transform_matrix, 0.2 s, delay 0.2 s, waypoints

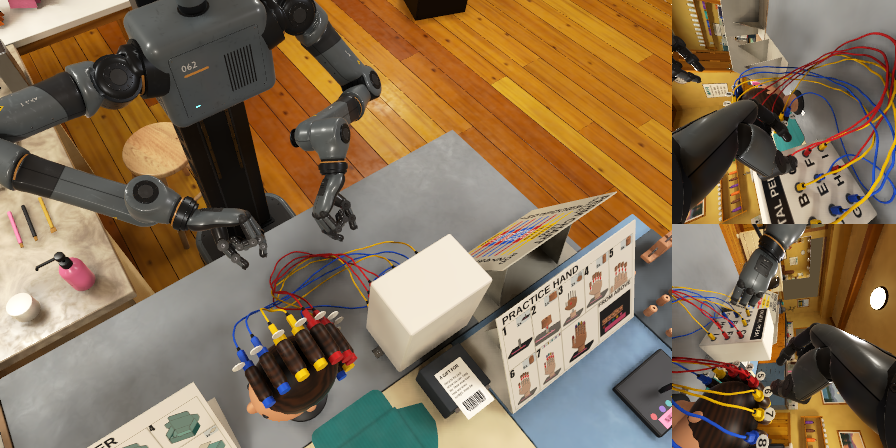R 551 -162 356, 75 6 -66, 16 95 27, 12, tips 17 26 124, 25 66 125, 6 44 75, -13 40 67. L 537 68 225, 69 23 -69, -21 97 11, 12, tips 17 -26 124, 25 -66 125, 6 -44 75, -13 -40 67. Camera 1031 -274 1196, -45 29 -84, 56 83 -1
right matrix: -0.643 0.157 0.750 0.551 0.305 0.950 0.063 -0.162 -0.703 0.270 -0.659 0.356; gripper: 0.012; thumb: 0.017 0.026 0.124; index: 0.025 0.066 0.125; middle: 0.006 0.044 0.075; ring: -0.013 0.040 0.067
left matrix: -0.698 -0.207 0.685 0.537 -0.065 0.972 0.227 0.068 -0.713 0.113 -0.692 0.225; gripper: 0.012; thumb: 0.017 -0.026 0.124; index: 0.025 -0.066 0.125; middle: 0.006 -0.044 0.075; ring: -0.013 -0.040 0.067

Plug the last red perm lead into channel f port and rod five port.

right matrix: -0.619 0.195 0.761 0.520 0.288 0.958 -0.011 -0.180 -0.731 0.212 -0.649 0.378; gripper: 0.013; index: 0.026 0.067 0.125
left matrix: -0.627 -0.211 0.750 0.514 -0.269 0.962 0.047 0.093 -0.732 -0.172 -0.660 0.253; index: 0.026 -0.066 0.125; middle: 0.006 -0.043 0.074
